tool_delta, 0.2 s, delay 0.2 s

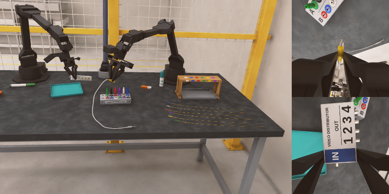R -358 433 1147, 26 95 -19, 44 -29 -85, 54. L -141 387 1028, -35 88 -32, 79 9 -61, 9. Camera 553, 2 42 91, 100 -5 0

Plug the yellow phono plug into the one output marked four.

R537482494477505542490 L474419503518485464491
